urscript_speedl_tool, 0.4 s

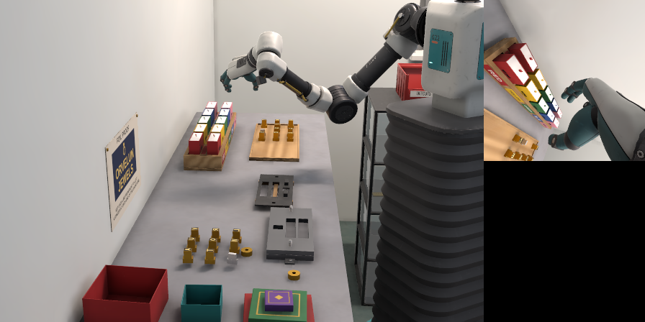R 0 477 2032, 12 73 67, -99 2 15, 70, tips 15 4 124, 23 89 125, 7 89 125, -10 40 66, -21 39 60. Base. Camera 738, 0 34 94, 100 0 0

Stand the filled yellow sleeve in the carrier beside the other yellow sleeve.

speedl(in_tool([0.008, -0.043, 0.010, 0.03, -0.05, 0.11]), a=5)
rq_move(70)
set_thumb([0.000, 0.000, 0.000])
set_index([0.000, 0.000, 0.000])
set_middle([0.000, 0.000, 0.000])
set_ring([0.000, 0.000, 0.000])
set_little([0.000, 0.000, 0.000])
set_base([0.000, 0.000, 0.000])
